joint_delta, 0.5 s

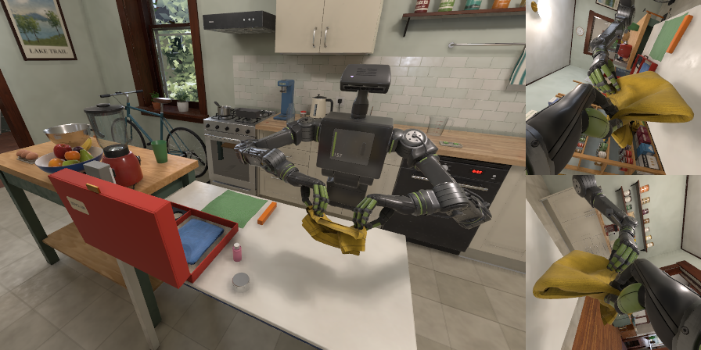R joints 71 42 -64 101 104 -38 -63, 534 -15 1051, 54 44 -72, -19 89 40, 1, tips 16 36 124, 22 53 126, 2 51 126, -12 48 122, -28 49 109. L joints 52 40 -33 97 101 -61 -71, 540 106 1050, 53 -45 -72, 19 89 -41, 1, tips 17 -37 124, 22 -54 127, 9 -53 126, -13 -48 122, -28 -49 109. Torso joints 399. Base. Camera 1128 94 1469, -80 -40 -45, -45 89 1

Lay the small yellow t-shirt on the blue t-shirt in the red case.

R499502502500503499497499t506546473i496471485m504485492r500500499l500500500 L501499498501498501503499t505456473i496529485m496514492r501501500l500500500 B510415504
